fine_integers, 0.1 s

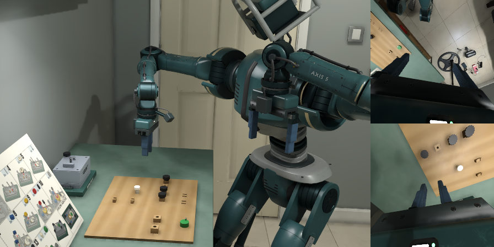R 334 -278 124, 0 -1 -100, 77 63 0, 29. L 308 249 314, 0 0 -100, 0 100 0, 110. Base. Camera 1094 943 671, -58 -76 -30, -80 59 3
33351,-27816,12364,13428,28351,-92,2882,30751,24852,31446,-7,31415,-1,11000,0,0,0

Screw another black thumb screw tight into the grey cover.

29648,-24232,11564,12199,28959,16,2882,30762,24858,31413,-7,31419,-5,11000,-8,-18,1
